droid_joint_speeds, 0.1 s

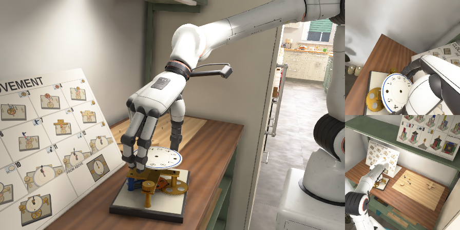R joints -29 2 110 26 56 -88, 475 373 103, 1 3 -100, 19 98 3, 114, tips 21 0 176, 34 136 178, 8 136 178, -14 60 80, -31 59 73. Torso joints 392. Camera 185 929 390, 40 -87 -29, -90 -44 7

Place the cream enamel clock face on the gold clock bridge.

[0.00, 0.02, 0.03, 0.05, -0.05, -0.03, 0.27, 0.000, 0.000, 0.000, 0.000, 0.000, 0.000, 0.000, 0.000, 0.000, 0.000, 0.000, 0.000, 0.000, 0.000, 0.000, 0.000]
